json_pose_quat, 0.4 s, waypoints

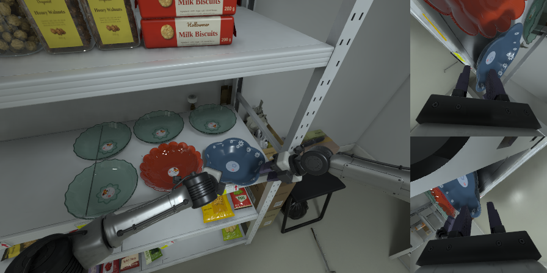R 563 -339 80, 42 51 -75, -48 -57 -66, 33. L 579 -147 79, 53 -42 -73, 58 -46 68, 33. Base. Camera 239 -22 635, 70 -19 -69, -26 -97 0
{"right": {"position": [0.563, -0.339, 0.080], "rotation": [0.332, -0.879, 0.321, -0.120], "gripper": 0.033}, "left": {"position": [0.579, -0.147, 0.079], "rotation": [0.327, 0.838, 0.406, 0.160], "gripper": 0.033}, "base": [0.000, 0.000, 0.000]}

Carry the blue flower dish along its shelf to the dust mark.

{"right": {"position": [0.581, -0.314, 0.042]}, "left": {"position": [0.602, -0.171, 0.043], "rotation": [0.325, 0.840, 0.404, 0.158]}, "base": [0.000, 0.001, 0.000]}
